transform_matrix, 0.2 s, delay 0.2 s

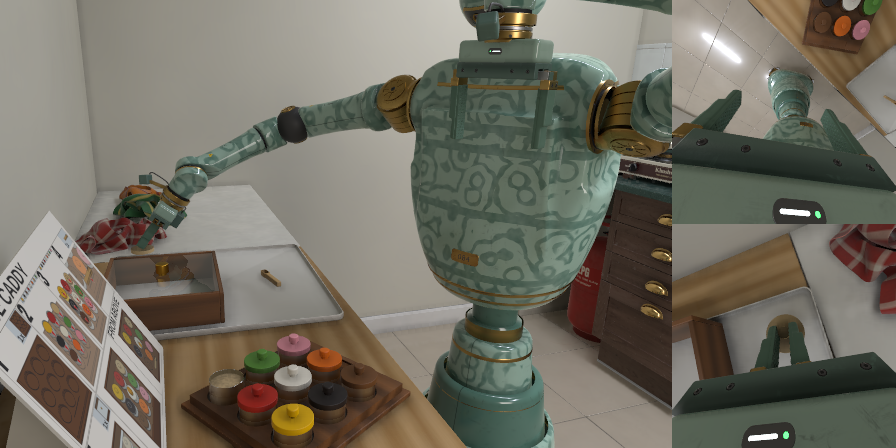R 478 -707 887, 49 -34 -80, -56 -83 1, 14. L 358 152 1222, -1 -1 -100, 0 -100 1, 110. Base. Camera 1019 510 1296, -68 -68 -27, -71 70 2
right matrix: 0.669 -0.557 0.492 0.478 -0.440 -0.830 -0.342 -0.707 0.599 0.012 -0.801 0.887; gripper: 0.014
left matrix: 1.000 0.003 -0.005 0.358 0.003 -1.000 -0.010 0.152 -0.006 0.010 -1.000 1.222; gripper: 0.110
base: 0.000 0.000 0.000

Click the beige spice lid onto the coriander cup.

right matrix: 0.739 -0.399 0.543 0.495 -0.315 -0.917 -0.246 -0.651 0.596 0.011 -0.803 0.953; gripper: 0.000
left matrix: 1.000 0.003 -0.005 0.357 0.003 -1.000 -0.010 0.152 -0.005 0.010 -1.000 1.222
